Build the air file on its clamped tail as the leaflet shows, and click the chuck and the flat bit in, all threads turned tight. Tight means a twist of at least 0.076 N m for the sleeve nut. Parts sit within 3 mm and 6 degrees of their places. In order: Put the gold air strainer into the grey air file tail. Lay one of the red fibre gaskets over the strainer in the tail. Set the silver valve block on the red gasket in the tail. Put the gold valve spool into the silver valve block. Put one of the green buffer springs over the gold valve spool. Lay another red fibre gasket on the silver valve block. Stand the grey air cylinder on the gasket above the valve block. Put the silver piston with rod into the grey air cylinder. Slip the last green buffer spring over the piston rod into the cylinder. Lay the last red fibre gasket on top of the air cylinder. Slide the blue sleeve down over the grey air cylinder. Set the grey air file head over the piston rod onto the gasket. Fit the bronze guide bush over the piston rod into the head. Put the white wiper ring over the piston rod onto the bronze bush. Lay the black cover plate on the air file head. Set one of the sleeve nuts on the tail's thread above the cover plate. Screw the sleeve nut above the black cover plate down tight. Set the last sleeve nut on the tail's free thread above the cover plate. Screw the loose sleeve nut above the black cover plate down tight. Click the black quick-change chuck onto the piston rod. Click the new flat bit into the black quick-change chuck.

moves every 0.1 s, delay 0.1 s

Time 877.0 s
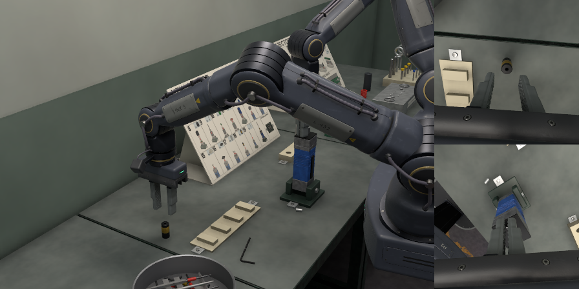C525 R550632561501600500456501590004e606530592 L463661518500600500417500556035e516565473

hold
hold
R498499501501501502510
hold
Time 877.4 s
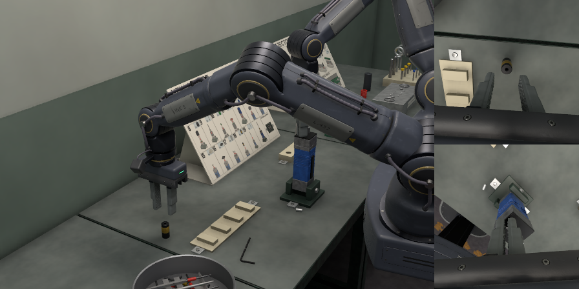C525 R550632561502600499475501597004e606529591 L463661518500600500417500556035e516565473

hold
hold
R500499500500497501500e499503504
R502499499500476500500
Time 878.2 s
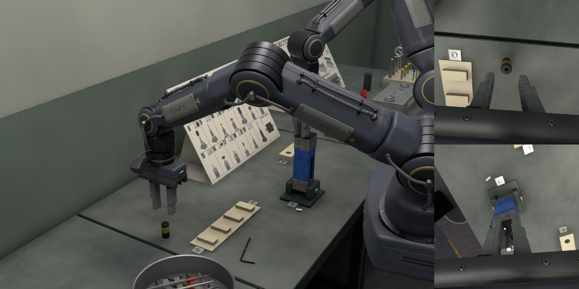C525 R549632561500600500426500568014e606531594 L463661518500600500417500556035e516565473

R502500500500488501500
R501500500500498500500
hold
hold
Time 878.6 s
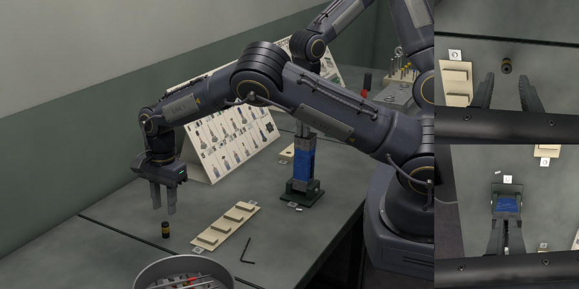C525 R550632560500600500410501544003e606532596 L463661518500600500417500556035e516565473

R498499501500503501500
R497499501500516501500
R497499502501531501500
R496499502501538501500
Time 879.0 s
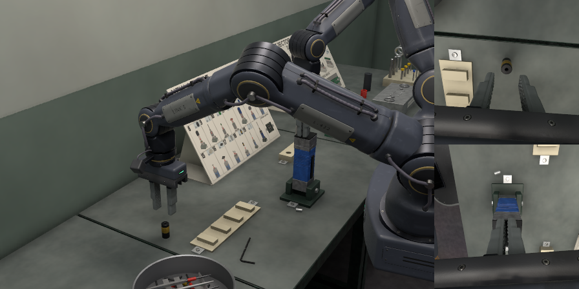C525 R550632560501600499415501552004e606532595 L463661518500600500417500556035e516565473

R496499502500540501500
R496499502500541501500
R496499502501537501500
R497499502501524502500
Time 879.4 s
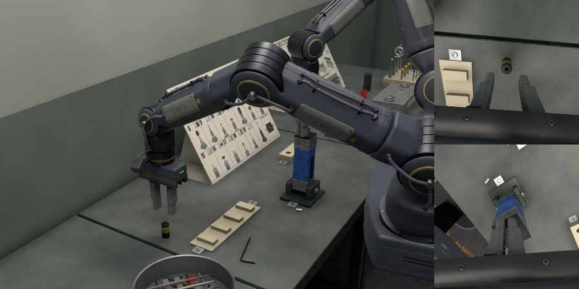C525 R550632561502600499456501590004e606530592 L463661518500600500417500556035e516565473

R497499501500509502500
hold
hold
R497499501500501502510
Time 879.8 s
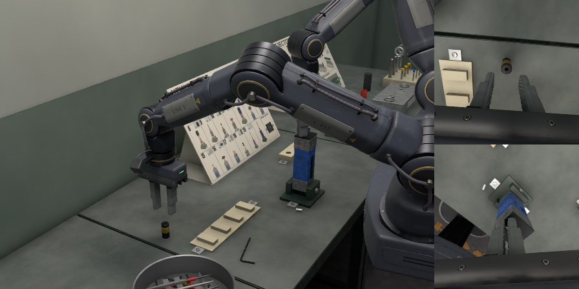C525 R550632561501600499475501597003e607529590 L463661518500600500417500556035e515565473

hold
hold
hold
hold
hold
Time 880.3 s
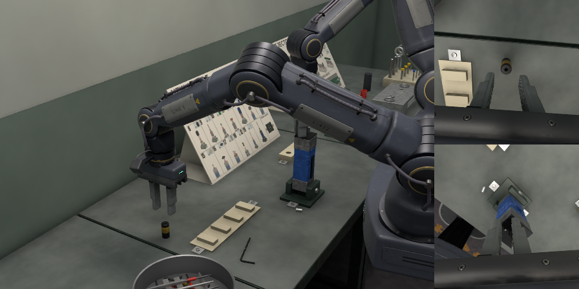C525 R548632561500600499475501597014e607529590 L463662518500600500417500556035e515565473

R502499499501488500500e498504505
R502499498500464500500
R502500498500448500500
R503500498500444500500
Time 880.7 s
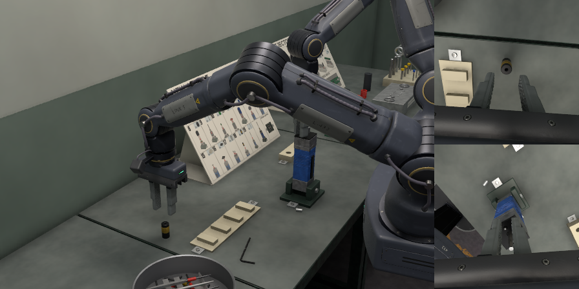C525 R549632561500600500443500582014e607530593 L463661518500600500417500556035e516565473

R503500498500456500486
R501499499500479501500
hold
R501499500500500500500
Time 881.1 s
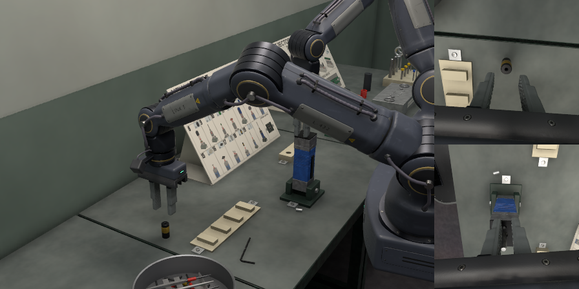C525 R549632560500600500410500544014e606532596 L463661518500600500417500556035e516565473

hold
hold
R498500501
hold
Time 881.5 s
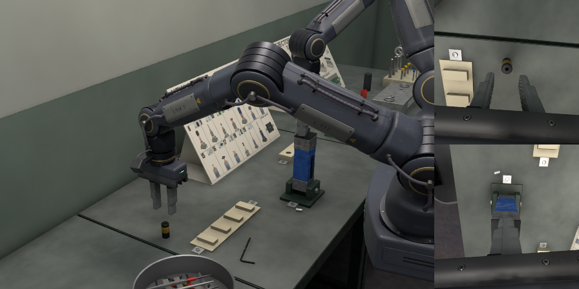C525 R550632560500600500410500544000e607532596 L463661518500600500417500556035e516565473

R500500500500509500500
R499500500500524500500
R499500500500535501500
R500500501500538501500
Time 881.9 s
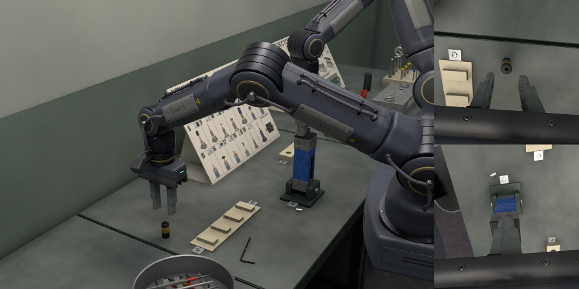C525 R549632561501600500423501564000e606532595 L463661518500600500417500556035e516565473

R500500501500538500500
R500500501500538500500
R500500500500529500500
R501500500500514500500
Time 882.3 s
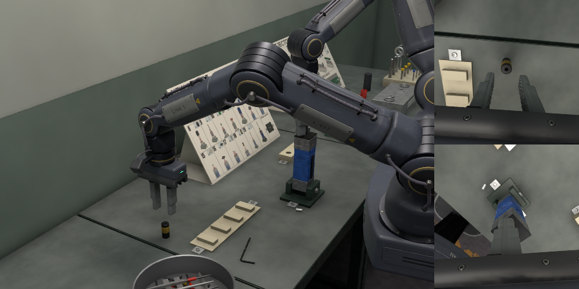C525 R549632561500600500469500595000e607530591 L463661518500600500417500556035e516565473

hold
hold
R501500500500499500514
hold
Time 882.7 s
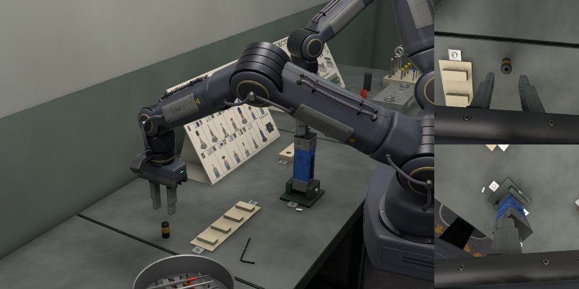C525 R549632561500600500476500597000e607529590 L463661518500600500417500556035e516565473

hold
hold
hold
hold
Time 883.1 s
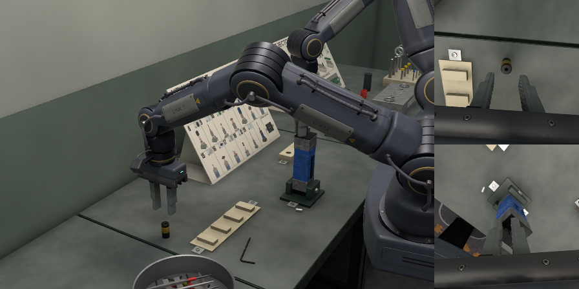C525 R549632561500600500476500597014e607529590 L463661518500600500417500556035e516565473

R501500499500496500500
R502500499500476500500e497504508
R502499498500454500500
R502499498500445500500
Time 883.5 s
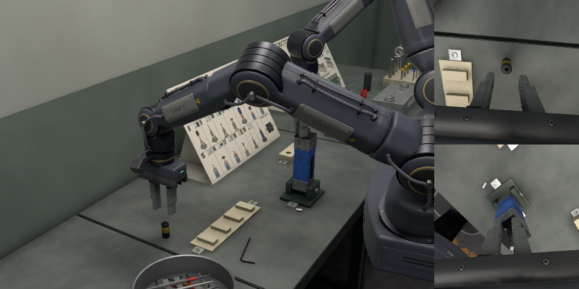C525 R549632561500600500453501588014e607530592 L463661518500600500417500556035e516565473

R502500498500446501486
R503500499500467501500
R502499499500488500500
hold
